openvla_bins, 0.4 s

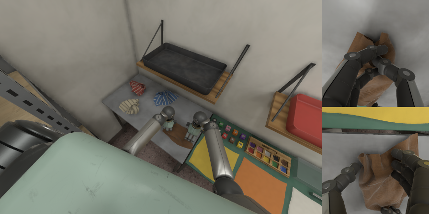R 219 203 846, -2 60 80, -51 68 -52, 58, tips 0 -38 145, 23 36 147, 0 37 147, -23 37 147. L 59 151 887, 6 51 86, 25 -84 48, 0, tips 0 3 142, 23 12 141, 0 -13 149, -23 9 141. Base. Head 23 54. Camera 842, 0 -58 -81

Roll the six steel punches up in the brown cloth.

129 123 120 128 128 128 118 128 128 128 128 128 128 128 128 128 128 128 128 128 128 128 128 128 128 0 128 128 128 128 128 128 128 128 128 128 128 128 128 128 128 128 128
